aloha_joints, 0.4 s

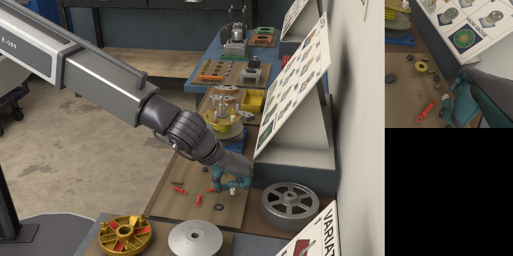R joints 29 70 182 35 -47 -63, 703 -255 22, 1 0 -100, 96 27 1, 5, tips 18 30 104, 18 65 105, 6 36 86, -9 31 78, -18 32 70. Torso joints 702. Base. Camera 625 -1052 660, -2 87 -50, 100 0 -4
[0.498, 1.230, 0.182, 0.613, -0.821, -1.102, 0.05, 0.018, 0.030, 0.104, 0.018, 0.065, 0.105, 0.006, 0.036, 0.086, -0.009, 0.031, 0.078, -0.018, 0.032, 0.070, 0.702, 0.000, 0.000, 0.000]

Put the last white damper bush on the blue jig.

[0.495, 1.208, 0.185, 0.624, -0.801, -1.116, 0.05, 0.018, 0.030, 0.105, 0.018, 0.064, 0.105, 0.006, 0.036, 0.086, -0.009, 0.031, 0.077, -0.018, 0.033, 0.070, 0.702, 0.000, 0.000, 0.000]
